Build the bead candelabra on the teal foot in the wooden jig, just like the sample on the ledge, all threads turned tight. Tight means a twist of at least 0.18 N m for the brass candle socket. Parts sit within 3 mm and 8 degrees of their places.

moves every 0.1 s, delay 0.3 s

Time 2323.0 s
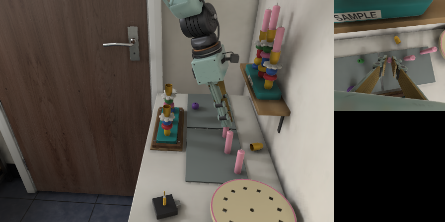C533 R549628436532594489466500406019e453464401

hold
R500491500
R500484500
R499490500
R500504500
R501512500
R500510500
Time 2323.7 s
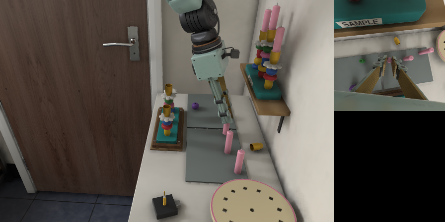C533 R549624436532594489467501406019e451461400

R500506500
hold
hold
hold
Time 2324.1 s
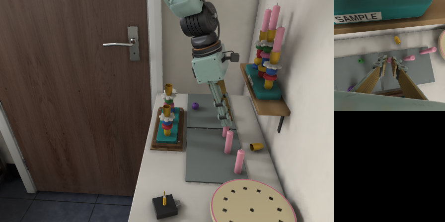C533 R549628436532594489467500406019e453464401

R500500500500500500511
R500500500
hold
hold
hold
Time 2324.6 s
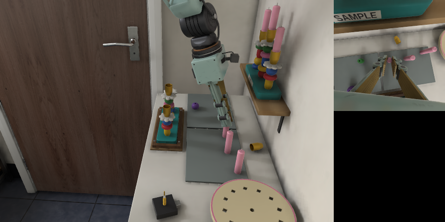C533 R549628436532594489467500406020e453464401

hold
R500483500
R500468500500500500506
R499467500
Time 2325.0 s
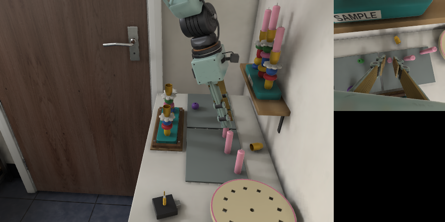C533 R549628436532594489467500406030e453464401

R500481500
R500493500499500501500
hold
hold
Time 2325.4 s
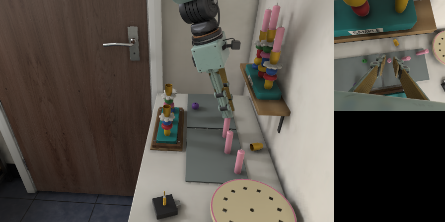C533 R549617436532594489467501406036e449457399

R501500500
hold
hold
hold
